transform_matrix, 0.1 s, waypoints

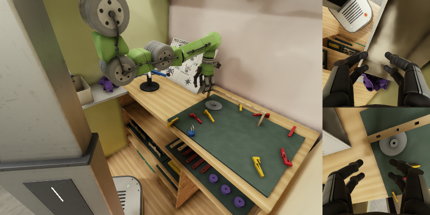R 328 -620 110, 0 1 -100, -95 -32 -1, 59, tips 18 -38 147, 18 38 147, -18 38 147, -18 -38 147. L 365 140 156, 10 -6 -99, 55 83 0, 38, tips 18 27 147, 18 -27 147, -18 -27 147, -18 27 147. Base. Camera -445 -316 558, 80 -7 -60, -8 -100 0
right matrix: 0.320 -0.947 0.003 0.328 -0.947 -0.320 0.011 -0.620 -0.009 -0.006 -1.000 0.110; gripper: 0.059; thumb: 0.018 -0.038 0.147; index: 0.018 0.038 0.147; middle: -0.018 0.038 0.147; ring: -0.018 -0.038 0.147
left matrix: -0.826 0.555 0.097 0.365 0.552 0.832 -0.060 0.140 -0.114 0.004 -0.993 0.156; gripper: 0.038; thumb: 0.018 0.027 0.147; index: 0.018 -0.027 0.147; middle: -0.018 -0.027 0.147; ring: -0.018 0.027 0.147
base: 0.000 0.000 0.000

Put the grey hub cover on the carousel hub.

right matrix: 0.456 -0.890 0.001 0.305 -0.890 -0.456 -0.002 -0.643 0.002 0.000 -1.000 0.097; gripper: 0.060
left matrix: -0.826 0.555 0.097 0.365 0.552 0.832 -0.059 0.140 -0.114 0.005 -0.993 0.156
base: 0.000 0.000 0.001
